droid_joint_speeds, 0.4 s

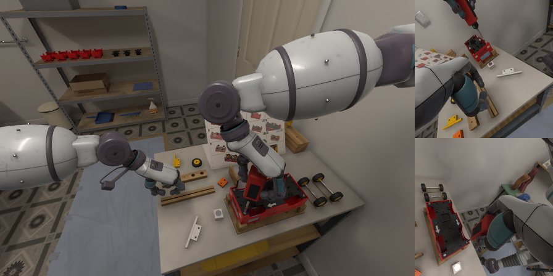R joints 130 33 -110 125 117 -104 -147, 458 -123 272, 1 1 -100, -57 -82 -1, 38, tips 24 27 153, 34 82 155, 9 89 155. L joints 106 64 -106 124 95 -41 -32, 516 151 115, 0 -1 -100, -12 99 -1, 4, tips 24 -41 134, 27 -76 136, 9 -54 93. Torso joints 489. Base. Camera 195 1 662, 75 2 -66, 2 -100 0

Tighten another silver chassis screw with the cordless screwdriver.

[0.01, 0.01, 0.01, 0.00, 0.01, -0.01, 0.00, 0.81, 0.000, 0.000, 0.000, 0.000, 0.000, 0.000, 0.000, 0.000, 0.000, 0.00, 0.00, 0.00, 0.00, 0.00, 0.00, 0.00, 0.97, 0.000, 0.000, 0.000, 0.000, 0.000, 0.000, 0.000, 0.000, 0.000, 0.000, 0.000, 0.000, 0.000]
